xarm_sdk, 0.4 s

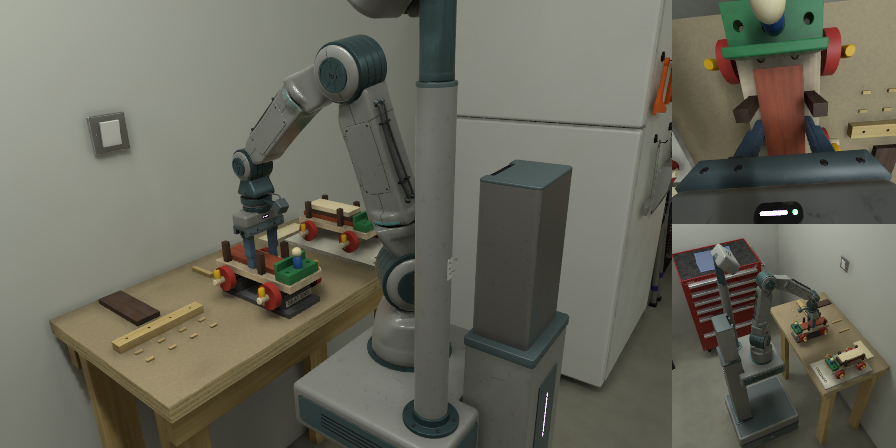R 436 32 95, 0 0 -100, 0 100 0, 55. Base. Camera -415 743 575, 62 -71 -35, -76 -64 -5
arm.set_servo_cartesian([435.8, 32.1, 94.8, -179.9, 0.1, -180.0])
arm.set_gripper_position(425)
base.move(0.0, 0.0, 0.0)

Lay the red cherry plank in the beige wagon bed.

arm.set_servo_cartesian([435.6, 32.2, 94.5, -179.9, 0.0, -180.0])
arm.set_gripper_position(556)
